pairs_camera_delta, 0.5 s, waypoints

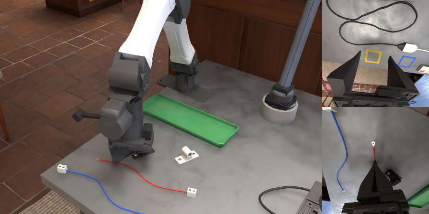R -114 131 905, -1 82 57, 14 -56 81, 0. L 304 201 606, 1 82 57, 79 34 -51, 75. Camera 1495, 0 -82 -57

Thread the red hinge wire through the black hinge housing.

R: position x=+17 y=-14 z=-15 rotation rx=+0.0 ry=+7.9 rz=+5.6
